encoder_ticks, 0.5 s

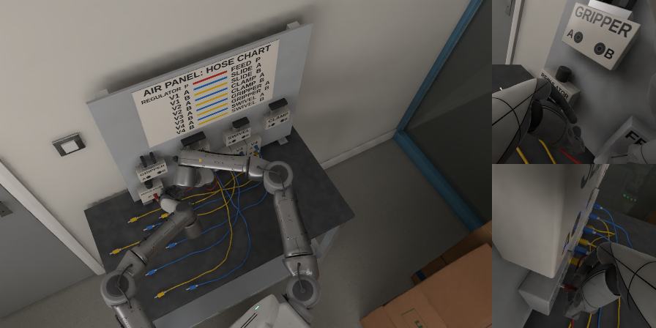R joints 90 54 -81 76 -107 102 -29, 715 -279 80, 35 9 -93, -26 -95 -19, 0, tips 18 40 122, 20 62 124, 7 47 75, -11 44 67. L joints 93 19 -80 82 -153 72 -20, 740 -180 89, 57 -65 -50, -76 -65 0, 0, tips 18 -39 123, 19 -62 124, 7 -47 80, -11 -43 71. Torso joints 527. Base. Camera 10 137 1598, 36 -35 -87, -66 -75 2
3077,2657,1131,2914,833,3204,1719,0,18,40,122,20,62,124,7,47,75,-11,44,67,3108,2263,1135,2981,305,2862,1822,0,18,-39,123,19,-62,124,7,-47,80,-11,-43,71,527,0,0,2048

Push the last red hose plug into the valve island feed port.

3078,2657,1132,2913,833,3205,1718,0,19,53,117,21,49,118,7,48,72,-11,45,64,3108,2263,1135,2981,305,2862,1822,0,18,-39,123,19,-63,124,7,-47,79,-11,-44,70,527,0,0,2048
